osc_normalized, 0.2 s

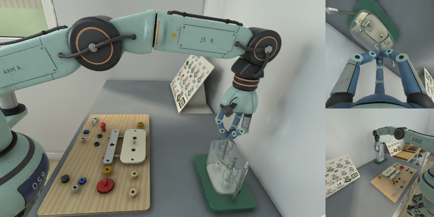R 692 -12 179, 0 1 -100, -27 96 1, 3, tips 0 -9 146, 8 5 146, -9 5 146. Base. Camera 442 -410 492, 9 86 -49, 100 -8 4

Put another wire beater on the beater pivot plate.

[-0.006, 0.000, -0.007, 0.000, 0.000, 0.000, 1.00, 0.000, -0.004, 0.007, 0.010, 0.005, 0.012, -0.005, 0.005, 0.008, 0.000, 0.000, 0.000]
